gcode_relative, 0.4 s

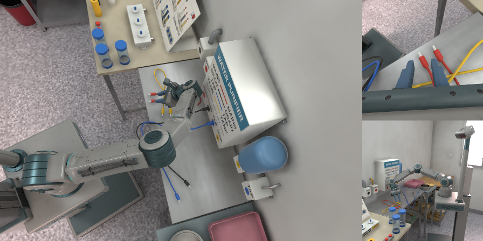R 565 138 65, -47 48 -74, 72 69 0, 30. Base. Camera 336 -258 1033, 26 23 -94, 84 -53 10

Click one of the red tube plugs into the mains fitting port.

G91 G1 X-0.1 Y0.2 Z-1.4 A0.0 B0.0 C0.3 S30.3
